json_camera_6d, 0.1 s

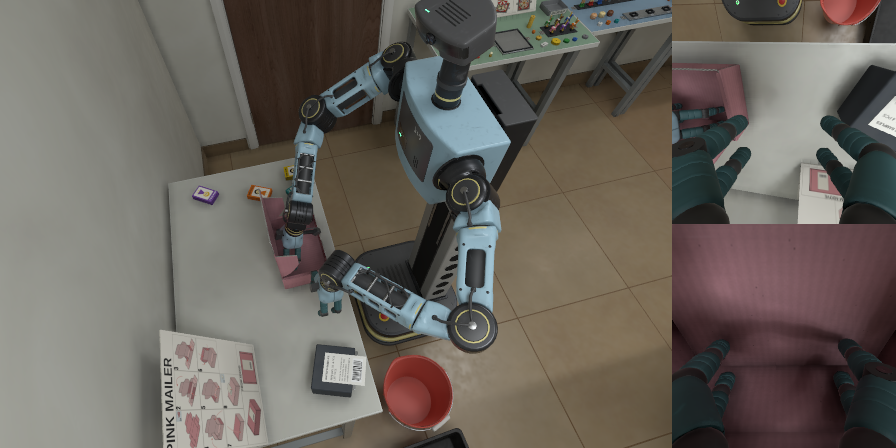R -166 92 1342, -28 56 78, 26 82 -50, 104, tips 19 -60 131, 19 60 131, -19 61 131, -19 -60 131. L -34 197 1107, -17 43 89, 26 89 -38, 69, tips 19 43 131, 19 -43 131, -19 -43 131, -19 42 131. Base. Camera 2016, -1 -53 -85
{"right": {"position": [-0.166, 0.092, 1.342], "rotation": [0.925, -0.063, 0.376, 0.261, 0.823, -0.505], "gripper": 0.104, "thumb": [0.019, -0.060, 0.131], "index": [0.019, 0.060, 0.131], "middle": [-0.019, 0.061, 0.131], "ring": [-0.019, -0.060, 0.131]}, "left": {"position": [-0.034, 0.197, 1.107], "rotation": [0.952, -0.161, 0.261, 0.255, 0.889, -0.380], "gripper": 0.069, "thumb": [0.019, 0.043, 0.131], "index": [0.019, -0.043, 0.131], "middle": [-0.019, -0.043, 0.131], "ring": [-0.019, 0.042, 0.131]}, "base": [0.000, 0.000, 0.000]}

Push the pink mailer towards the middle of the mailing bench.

{"right": {"position": [-0.166, 0.093, 1.342], "rotation": [0.925, -0.065, 0.374, 0.262, 0.823, -0.504], "gripper": 0.104, "thumb": [0.019, -0.060, 0.131], "index": [0.019, 0.060, 0.131], "middle": [-0.019, 0.061, 0.131], "ring": [-0.019, -0.060, 0.131]}, "left": {"position": [-0.035, 0.198, 1.107], "rotation": [0.952, -0.162, 0.260, 0.255, 0.889, -0.379], "gripper": 0.069, "thumb": [0.019, 0.042, 0.131], "index": [0.019, -0.043, 0.131], "middle": [-0.019, -0.043, 0.131], "ring": [-0.019, 0.043, 0.131]}, "base": [0.004, 0.000, 0.000]}
